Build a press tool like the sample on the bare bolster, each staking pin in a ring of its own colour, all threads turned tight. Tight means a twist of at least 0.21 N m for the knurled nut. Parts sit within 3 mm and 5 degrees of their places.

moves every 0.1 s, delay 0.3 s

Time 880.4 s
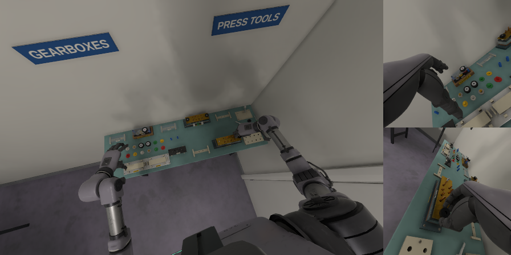C569 R587712315500600500400500502025t515527624i522567625m505565625r489540566l473538559e619634243 L417675275501597523510523403096t515512623i526395624m505394625r484394622l460398603e449649168

R498499499501534501500t503517495i499490498m500490497r500500497l500500498
Rl500500498
R498500500m500490496r500500497l500500498
Rt504516496i499492498m500492497l500501498
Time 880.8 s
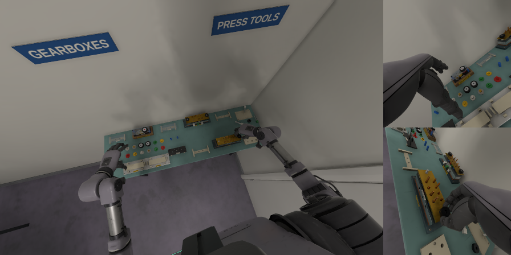C569 R588712315500600499423501564020t514530624i522567625m505564625r489540563l473538556e623633228 L417675275501597523510523403096t515512623i526395624m505394625r484394622l460398603e448649168

R498500500500504500500t504511497i500495498m500495498r500501497l500501498
R498500500500521500500t504509498i500497499m500496499l500501498
R498500499500539500500t503507498i500498499m500498499r500501498
R497500499500550500500r500501499l500501499
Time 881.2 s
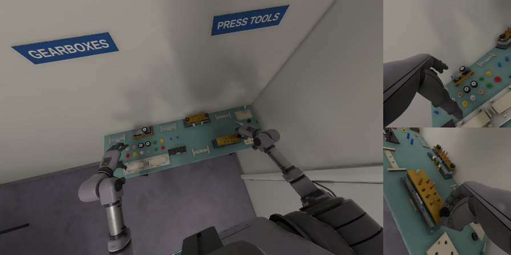C569 R587712315500600500432500573020t513529624i522565625m505564625r489540559l473538554e622634225 L418675275501597523510523403096t515512623i526395624m505394625r484394622l460398603e448649168

R497501500500555500500m500497498r500501499
R498500501500557500500t502510498i499494499m500494498
R498500501500560499500t503516495i499492498m500492497l500501500
R498500502500561499500t503518495i499491498m500491497
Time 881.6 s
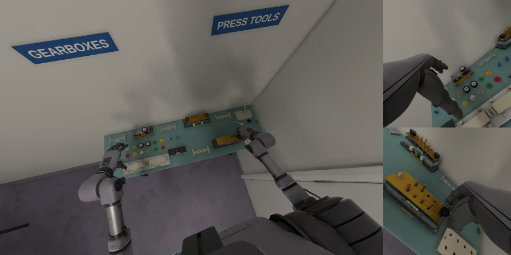C569 R587712315500600499471501596022t515529624i522567625m505565625r488542557l473539552e613640217 L418675275501597523510523403096t515512623i526395624m505394625r484394622l460398603e448649168

R498500502501560499500m500492497
R498500503501559499500t504516495i499493498m500493497l500500499
R499500503500560499500t504515496m500494498
R499499503499560499500t504513497i500495499m500495499
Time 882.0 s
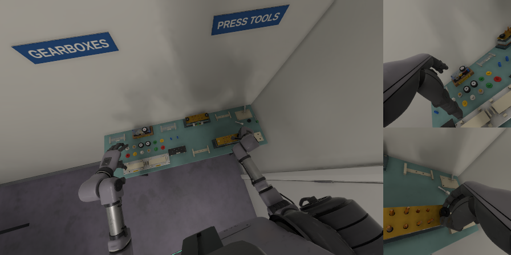C569 R579714315499600499549502587020t514530624i522566625m505563625r488542556l472540551e585650215 L409677274501597523511523403096t515512623i526395624m505394625r484394622l460398603e441651167

R500499503499560499500t504512497i500496499m500496499
R500499503499560499500t504511497
R501499503499560499500t503509498i500497499m500497499
R501499503499545499500t501504499i500498499m500498499
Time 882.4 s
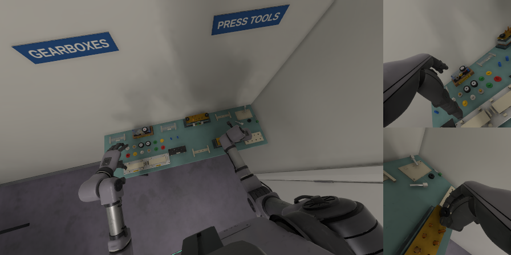C569 R579714315499600500597501523021t514529624i522565625m505563625r488542556l472540551e569654229 L409677274501597523511523403096t515512623i526395624m505394625r484394622l460398603e441651167

R501499502499522499500t499500500i500499500m500499500
R501500502500492500500t500499500i500500501m500499500
R501500502500464500500i500501500m500501500
R499500500500447500500t501499500
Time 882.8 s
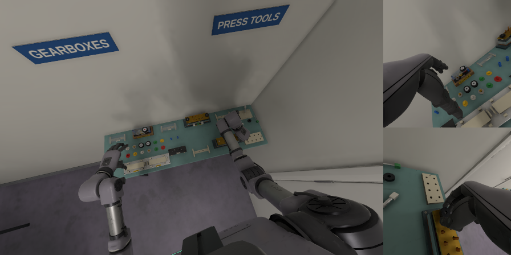C569 R587712315499600500586501448022t514529624i522566625m505565625r488542556l472540550e572649249 L417675275501597523510523403096t515512623i526395624m505394625r484394622l460398603e449649168

R499500499500442500500t501499500i500502500m500501499
R500500500501441500500t501497500i500503500m500502499
R500500500501441500500i500502500
R499500499501441501500t500498500m500503500r500499502l500499502
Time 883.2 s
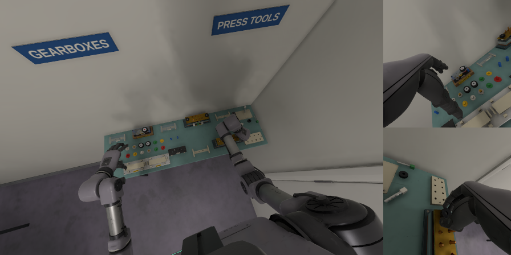C569 R587712316499600499599501483025t514527624i522567625m505566626r488542556l472540550e572651240 L417675275501597523510523403096t515512623i526395624m505394625r484394622l460398603e448649168

R500500498501440501500r500499505l500499504
R500500499501441501500r500499505l500499505
R500500499501440501500r500499506l500499505
R500500500500442501500r500499505l500499504
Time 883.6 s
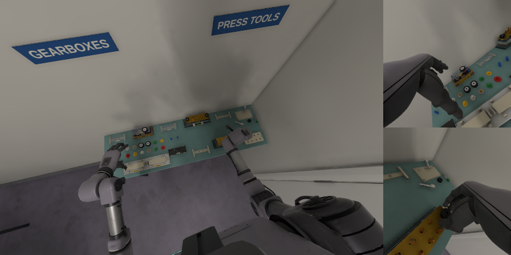C569 R587712316500600499579501562030t515524624i522569625m505569625r488542557l472540551e583651221 L417675275501597523510523403096t515512623i526395624m505394625r484394622l460398603e448649168

R501499499500442502500l500499503
R501499500500445502500
R502499500500447502500r500500501l500500501
R501500500500448501500l500500501
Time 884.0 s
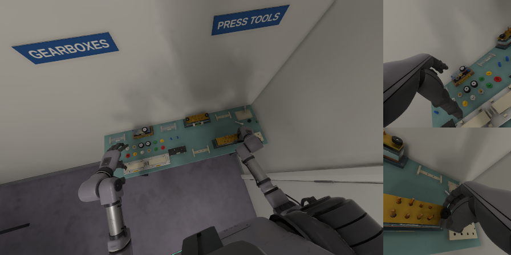C569 R587712315501600499507501600031t515524624i522569625m505570625r489540564l473538557e602645214 L417675275501597523510523403096t515512623i526395624m505394625r484394622l460398603e448649168

R501500500499447501500
R501499501499445502500t500502500i500499500m500499500
R500498501499443502500t500505500i500496500m500495500
R499498501499446502500
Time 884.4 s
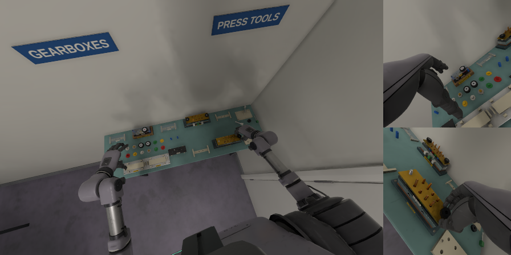C569 R587712315501600500437501578031t515524624i522569625m505570625r489540566l473538559e620635223 L417675275501597523510523403096t515512623i526395624m505394625r484394622l460398603e448649168

R499498500499464502500t500501500i500501500m500501500
R499499500498489501500t501504498i500499499m500500499r500500499l500500499
R501500499498521500500t501512496i500495498m500496498r500500497l500500497
R499501499499544500500t502519494i499491498m500492497
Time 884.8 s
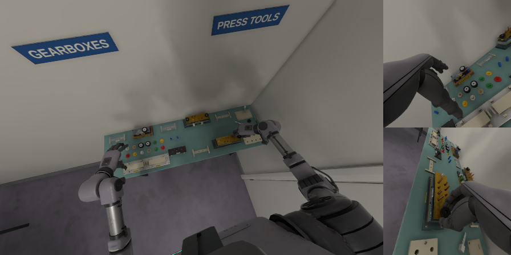C569 R587712315501600501401501512024t515528624i522567625m505566625r489540566l473538560e620633240 L417675275501597523510523403096t515512623i526395624m505394625r484394622l460398603e449649168

R499500498499555500500r500500497l500500498
R498500499500555500500i499491498m500494498r500500497l500500498
R497500500501555501500l500500498
R497500500501553501500r500500497l500500498
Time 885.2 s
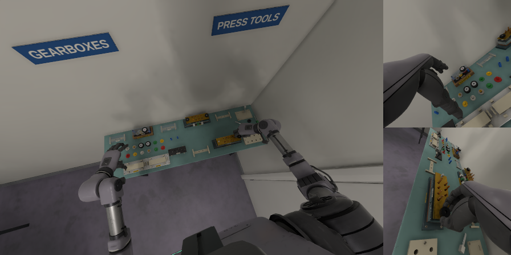C569 R588712315501600500404501529021t514530623i522567625m505565624r489540563l473538557e622633237 L418675275501597523510523403096t515512623i526395624m505394625r484394622l460398603e448649167

R497500500501553500500t504516495l500501498
R497500501500556500500r500501497l500501498
R497500501500558500500
R498500502501559499500r500501498l500501498
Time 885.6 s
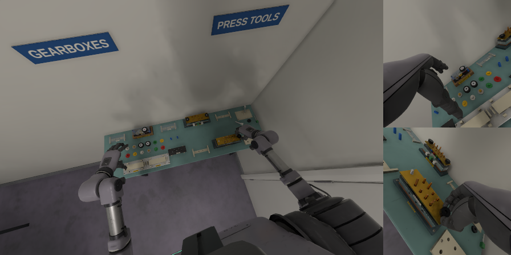C569 R579714315500600499449501586020t514530623i522566625m505564624r489540560l473538555e610639221 L409677274501597523511523403096t515512623i526395624m505394625r484394622l460398603e441651167

R498500502501560499500
R498500503500560499500
R499499503500560499500t504517495r500501499l500501499
R499499503500562499500
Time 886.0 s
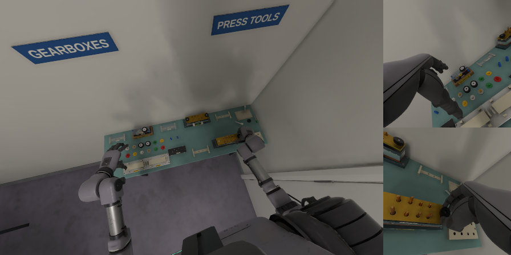C569 R579714315499600499525501597021t514530623i522566625m505564624r488541557l473539552e591648214 L409677274501597523511523403096t515512623i526395624m505394625r484394622l460398603e441651167

R500499503500560499500
R501499503499560499500
R501499503499560499500
R501499502499560499500
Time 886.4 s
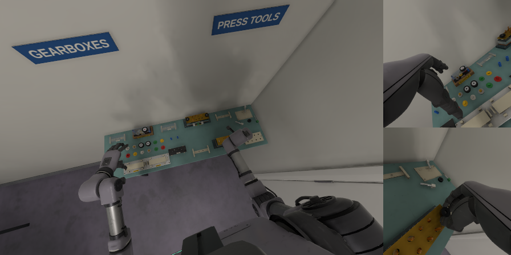C569 R578714315499600500589501546021t514530623i522566625m505564624r488542556l472540551e572654224 L409677274501597523511523403096t515512623i526395624m505394625r484394622l460398603e441651167

R501499502499550499500t503510498i500496499m500497499
R502499502499527499500t500501500i500499500m500499500
R501499501499498500500t500499500i500501500m500500499
R501500501499469500500t500499500m500500499
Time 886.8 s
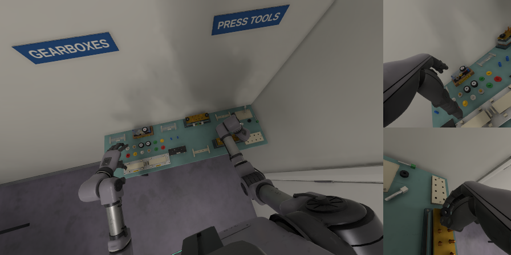C569 R578714316499600501594501466020t514530624i522566625m505565624r488543556l472540551e564652244 L409677274501597523511523403096t515512623i526395624m505394625r484394622l460398603e441651167

R500500500500450500500i500501500m500501500
R499500499500442500500t500499500i500502500
R499500499501441500500i500501500m500501500
R500500500501440500500t500499499
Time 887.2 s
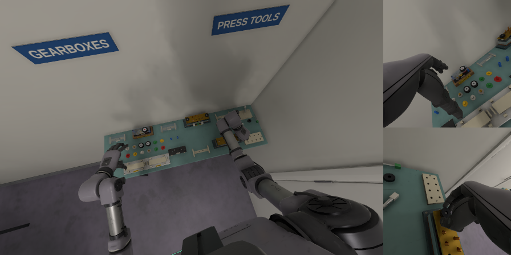C569 R587712316499600500592500460024t514527624i522567625m505566624r488543556l472540551e572650246 L417675275501597523510523403096t515512623i526395624m505394625r484394622l460398603e448649168

R500500499501441501500
R500500499501440501500
R500500499501441501500
R500500499501440501500
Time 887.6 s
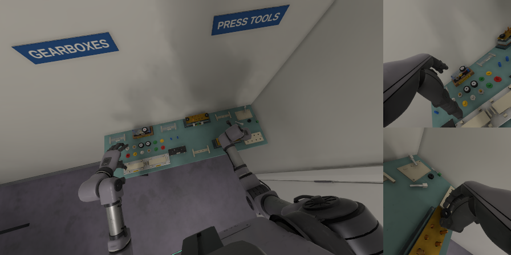C569 R587712316500600499592501540026t514526624i522568625m505567624r488543556l472540551e578652226 L417675275501597523510523403096t515512623i526395624m505394625r484394622l460398603e448649168

R501500499501441501500t500500501r500500501l500500501
R501499499500443501500
R501499500500444502500t501499501m500501501r500498504l500498503
R500499500500447502500i500501500r500499505l501498505
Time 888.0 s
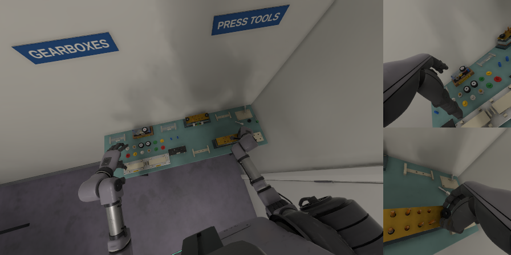C569 R587712315500600499531501595027t514526623i522568625m505567624r488543556l472540551e596647214 L417675275501597523510523403096t515512623i526395624m505394625r484394622l460398603e448649168

R501500500500447502500t501499500m500501501r500499505l501498506
R501500500499447501500m500501500r500499505
R501499501499446501500t500501500m500499500r500499505l500500503
R500498501499445502500t500504500i500497500m500496500l500500502
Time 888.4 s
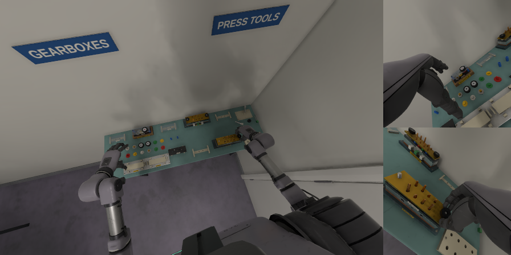C569 R587712315501600500455501589028t515525624i522568625m505568625r488541560l473539554e616638219 L418675275501597523510523403096t515512623i526395624m505394625r484394622l460398603e448649168

R499498501499443502500
R499497501499460502500t500503500m500497500
R499498500499482502500i500499500m500499500
R500500499499515501500t501510497i500497499m500497498r500500498l500500498
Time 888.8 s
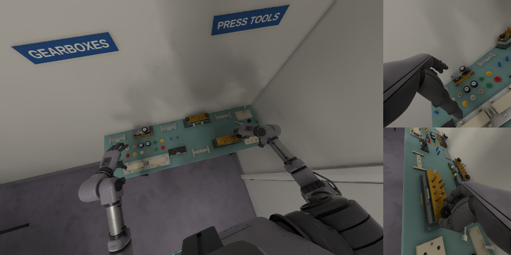C569 R588713315501600500406501534027t515526624i522568625m505568625r489540566l473538559e622633236 L417675275501597523510523403096t515512623i526395624m505394625r484394622l460398603e449649168

R500501499499541500500t501517495i500494498m500493497r500500497
R500501498499554499500t502519494i499492498m500493497r500500497l500500497
R499500499499556500500i499491498m500492497r500500497
R498499500500543501500r500500497l500500498
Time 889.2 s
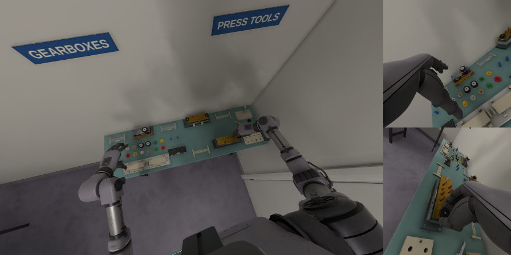C569 R587712315500600500400500508023t515528624i522566625m505565625r489540566l473538559e620634242 L417675275501597523510523403096t515512623i526395624m505394625r484394622l460398603e449649168

R498499500501521501500r500500497l500500498
Rr500500497l500500498
hold
R499499500500501500500t504517495r500501497l500501498
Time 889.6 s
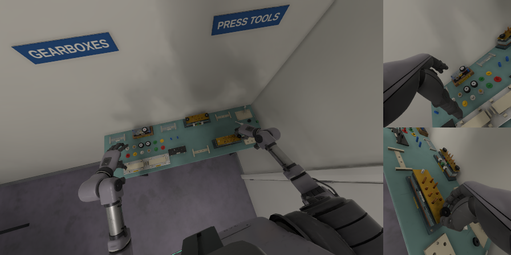C569 R587712315500600499429501570020t514530624i522566625m505564624r489540561l473538556e622634227 L417675275501597523510523403096t515512623i526395624m505394625r484394622l460398603e448649168

R499500500500513500500
R499500500500532500500
R498500500500547500500m500493498r500501499l500501498
R498500501500553500500
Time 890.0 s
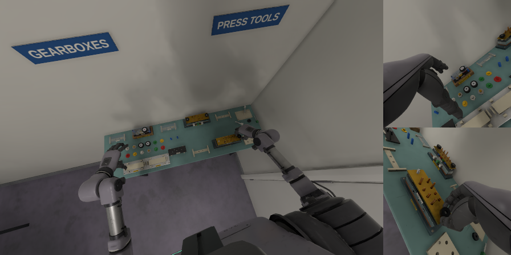C569 R587712315500600499432500574020t514530624i522566625m505564624r488541558l473538554e622634225 L417675275501597523510523403096t515512623i526395624m505394625r484394622l460398603e448649168

R498500501500557499500t503516495i499492498r500502499
R498500501500558499500t503515496i499493498m500494498l500501499
R498500502500561499500t502514496
R499500502500560499500i499494498m500495498
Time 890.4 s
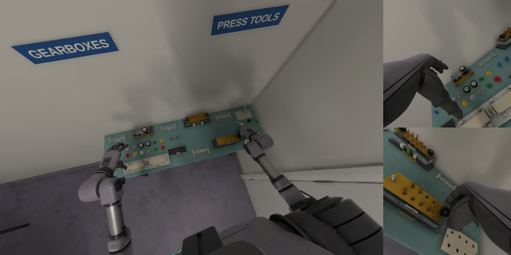C569 R579714315499600499481501598020t515530624i522566625m505564625r488542556l472539551e602643216 L409677274501597523511523403096t515512623i526395624m505394625r484394622l460398603e441651167

R499500502500561499500t502513496
R499499502500560499500t503513496
R500499502499560499500t503515496
R500499502499559499500t504517495i499493498m500494497
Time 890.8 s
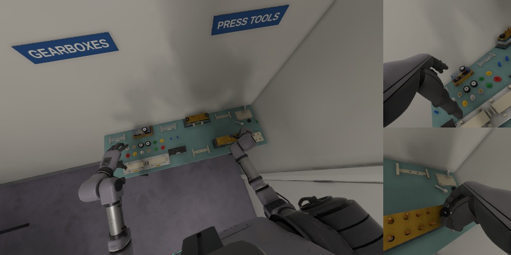C569 R579714315499600499559502581020t514529624i522565625m505564625r488543555l472540551e581651217 L409677274501597523511523403096t515512623i526395624m505394625r484394622l460398603e441651167

R500499503499561499500t504518494m500493497
R501499502499560499500i499492498
R501499502499553499500t502512497i500495499m500495499
R501499502499531499500t500502500i500499500m500499500
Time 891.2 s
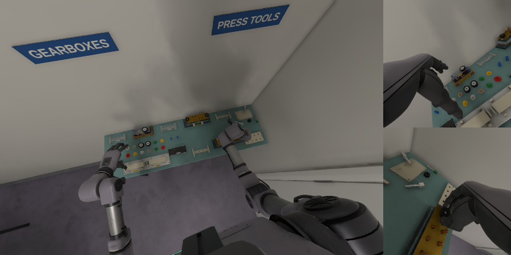C569 R579714315498600500599502511020t515529624i522565624m505564624r488543555l472540551e567654232 L409677274501597523511523403096t515512623i526395624m505394625r484394622l460398603e441651167

R501499502499505499500t500499500i500500499m500500499
R501500501499474500500t501499500i500501500m500500499
R500500501500452501500t501499500
R500500499500442500500i500501500m500500499
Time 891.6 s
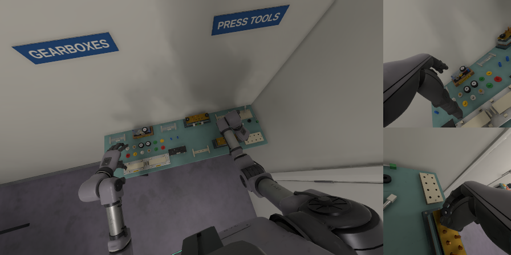C569 R587712316500600500584501445021t514529624i522566625m505565625r488543555l472540551e572649249 L417675275501597523510523403096t515512623i526395624m505394625r484394622l460398603e449649168

R500500499500442500500t500498500i500501500m500501500
R499500499500441500500
R500500499501441501500i500499500
R500500499501441501500t500499500i500499500m500501500r500499502l500499501
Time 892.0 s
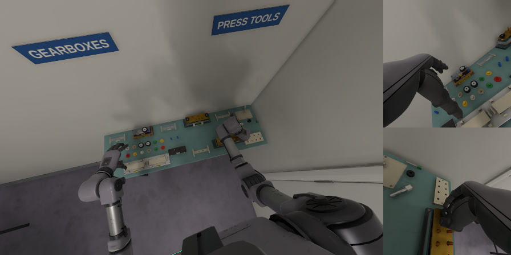C569 R587712316499600499600501496025t515527624i522567625m505566624r488543555l472540551e573652237 L417675275501597523510523403096t515512623i526395624m505394625r484394622l460398603e448649168

R501500499501440501500t500499500i500501500r500498504l500499503
R500500499501441501500m500501500r500499505l500499504
R500500499501442501500i500502501m500501501r500498506l500499505
R501500500501442502500t500499500m500501501r500499505l500499504
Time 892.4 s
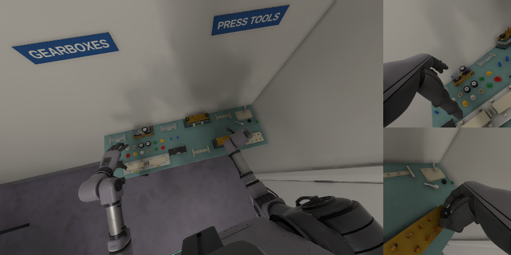C569 R587712315500600498570501571027t515525624i522567625m505567624r488543556l472540551e585651219 L417675275501597523510523403096t515512623i526395624m505394625r484394622l460398603e448649168

R502499500500443502500r500499504l500499504
R502499500500446501500m500501500
R501500500500448501500r500500502
R501500500499449502500l500500501
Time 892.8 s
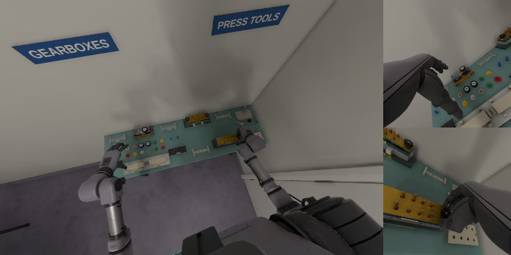C569 R587712315501600499495501600029t515525624i522569625m505569625r489541563l473538556e605643214 L417675275501597523510523403096t515512623i526395624m505394625r484394622l460398603e448649168

R501499500499447502500i500499500
R500498501499444502500t500503500i500495500m500496500
R500499501499443502500t500504500m500495500
R499498501499456502500t500504500i500499500
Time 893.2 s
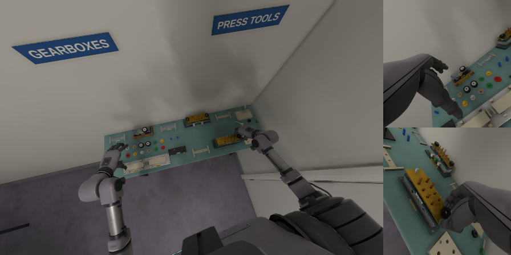C569 R587713315501600500429501570030t515524624i522569626m505570625r489540566l473538559e621634226 L417675275501597523510523403096t515512623i526395624m505394625r484394622l460398603e448649168

R499498500499478501500t501502500i500497499m500500499
R500500498498509500500t501508498i500494498m500498498r500500498l500500498
R500501499498537500500t502516495i499491497m500495497r500500497
R501501499499552500500t502516495m500494498r500500497l500500497
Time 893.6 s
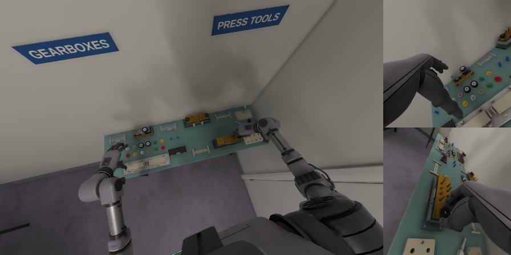C569 R587712315500600501400500505024t515527624i522567626m505565625r489540566l473538559e619634242 L417675275501597523510523403096t515512623i526395624m505394625r484394622l460398603e449649168

R500500499500555500500t502516495i499490497r500500497
R499500499500554500500m500494498r500500497l500500498
R498499500501553500500t502516495i499488497m500493498r500500497l500500498
R498499500501553500500t503516495r500500497l500500498
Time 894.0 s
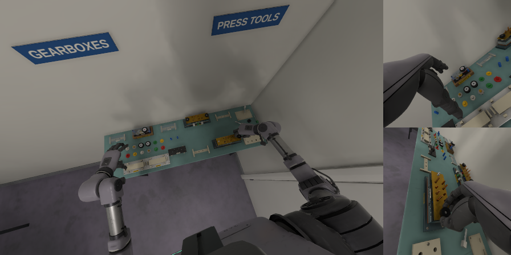C569 R587712315500600499408501540021t514530623i522566625m505565624r489541563l473538557e623633235 L417675275501597523510523403096t515512623i526395624m505394625r484394622l460398603e448649167

R498499501501554500500
R499500501500556500500r500501497l500501498
R499500501500559499500
R499500501500560499500
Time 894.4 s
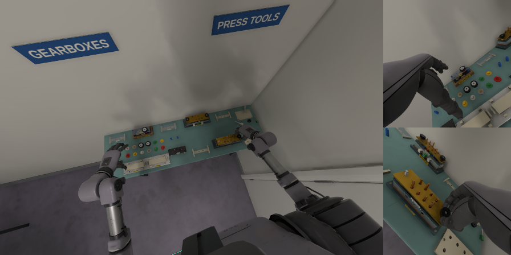C569 R587712315500600499460501592020t514530623i522565625m505564624r489541559l473538554e615639219 L417675275501597523510523403096t515512623i526395624m505394625r484394622l460398603e448649168

R499500502500560499500t503516495i499490497r500501499l500501498
R499500502500559499500
R499499502500560498500t503515496m500495498r500501499l500501499
R500499502499561499500
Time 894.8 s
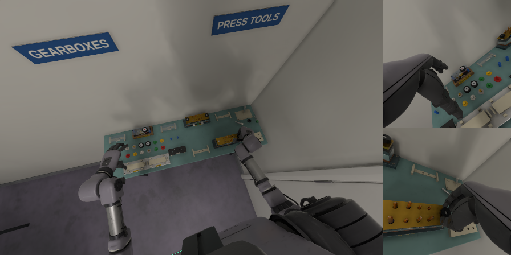C569 R587712315499600499538501592020t514529624i522565625m505564624r488542557l473539553e595648214 L417675275501597523510523403096t515512623i526395624m505394625r484394622l460398603e449649168

R500499502499561499500
R500499502499561499500
R500499502499561499500i499492498
R501499502499557499500t503511497i499494498m500496499
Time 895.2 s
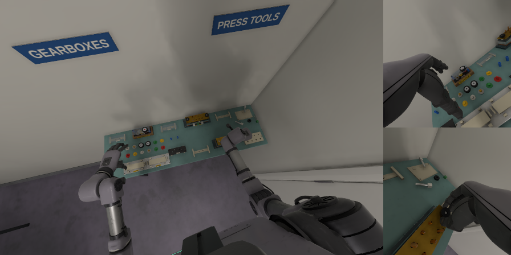C569 R579714316499600500593501536020t514529624i522565625m505564624r488543556l472540551e570654227 L409677274501597523511523403096t515512623i526395624m505394625r484394622l460398603e441651167

R501499501499536499500t501504499i500498499m500499499
R500499501499512499500t500499500i500501500m500500499
R500500501500480500500m500500499
R500500501500456501500t501499500
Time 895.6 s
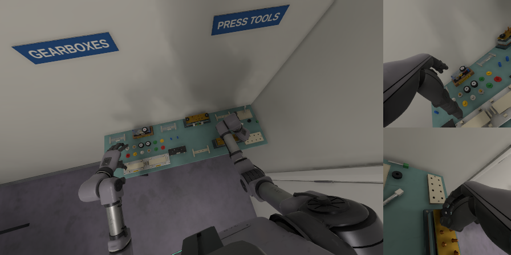C569 R587712315499600500590501456021t514529624i522565625m505564624r488543555l472540551e572650247 L417675275501597523510523403096t515512623i526395624m505394625r484394622l460398603e449649168

R499500499500443501500i500501500m500500501
R499500500500441500500t500497500i500502500m500502500
R499500500501441500500i500502500m500502500
R500500499501440500500
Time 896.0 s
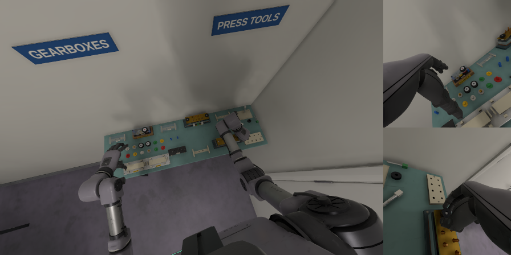C569 R587712316499600500596501471024t514527624i522566625m505566624r488543555l472540551e572651243 L417675275501597523510523403096t515512623i526395624m505394625r484394622l460398603e448649168

R500500498501442501500i500501500r500499502l500499501
R500500499501442501500i500501500m500501501r500499505l500499504
R500500500501441501500t501500500r500497506l500499504
R501500499501441501500i500501500m500501501r500498506l500499505
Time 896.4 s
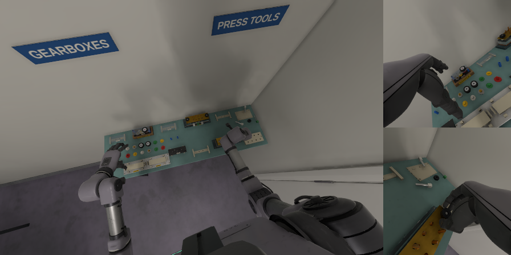C569 R587712316500600499585501552029t514524624i522568625m505568624r488543555l472540551e580652223 L417675275501597523510523403096t515512623i526395624m505394625r484394622l460398603e448649168

R501500499500443502500r500499505l500499504
R501500499500444502500r500500504l500499504
R501499500500446502500
R501499500500447501500
